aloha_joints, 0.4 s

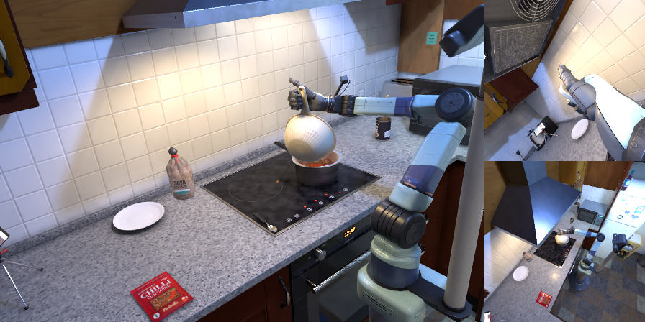R joints 98 35 95 102 75 55 -30, 469 10 393, -2 100 6, 96 0 28, 0, tips 64 97 78, 22 47 66, 5 46 62, -12 43 57, -29 45 53. Camera -501 869 755, 76 -49 -41, -58 -81 -11
[1.703, 0.616, 1.650, 1.789, 1.316, 0.955, -0.520, 0.00, 0.064, 0.097, 0.078, 0.022, 0.047, 0.066, 0.005, 0.046, 0.062, -0.012, 0.043, 0.057, -0.029, 0.045, 0.053]

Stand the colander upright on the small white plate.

[1.653, 0.683, 1.578, 1.740, 1.337, 0.970, -0.433, 0.00, 0.064, 0.096, 0.080, 0.022, 0.047, 0.063, 0.005, 0.048, 0.060, -0.012, 0.044, 0.055, -0.029, 0.045, 0.052]
